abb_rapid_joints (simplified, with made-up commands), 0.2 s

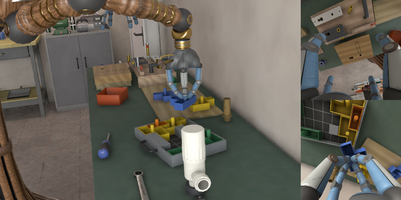R joints 87 105 -105 106 101 -72 -33, 542 -608 124, 0 0 -100, 66 75 0, 7, tips 0 -13 178, 14 0 178, 0 13 178, -13 0 179. L joints 36 105 -84 85 105 -97 141, 747 170 325, 0 0 -100, 0 -100 0, 195, tips 0 110 179, 110 0 179, 0 -110 179, -110 0 179. Torso joints 308. Base. Camera -315 -1627 551, 53 78 -31, 81 -58 -8
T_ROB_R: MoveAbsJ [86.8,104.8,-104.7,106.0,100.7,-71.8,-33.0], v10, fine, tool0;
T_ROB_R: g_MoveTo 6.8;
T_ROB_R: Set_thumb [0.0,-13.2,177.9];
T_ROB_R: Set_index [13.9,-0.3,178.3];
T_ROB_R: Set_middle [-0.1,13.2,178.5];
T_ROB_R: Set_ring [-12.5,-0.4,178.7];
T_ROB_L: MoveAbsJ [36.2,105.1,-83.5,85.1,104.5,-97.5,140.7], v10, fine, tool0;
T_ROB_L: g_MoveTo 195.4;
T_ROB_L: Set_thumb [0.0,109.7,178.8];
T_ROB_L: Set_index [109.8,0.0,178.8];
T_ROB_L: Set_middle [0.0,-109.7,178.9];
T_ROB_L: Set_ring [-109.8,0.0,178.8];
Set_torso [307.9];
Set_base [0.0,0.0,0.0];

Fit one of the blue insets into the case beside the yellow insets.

T_ROB_R: MoveAbsJ [92.1,105.7,-105.3,107.4,101.0,-70.8,-28.4], v300, fine, tool0;
T_ROB_R: g_MoveTo 0.0;
T_ROB_R: Set_thumb [0.0,5.4,166.2];
T_ROB_R: Set_index [-14.1,-0.4,159.2];
T_ROB_R: Set_middle [-0.2,-14.9,159.4];
T_ROB_R: Set_ring [16.2,0.0,158.9];
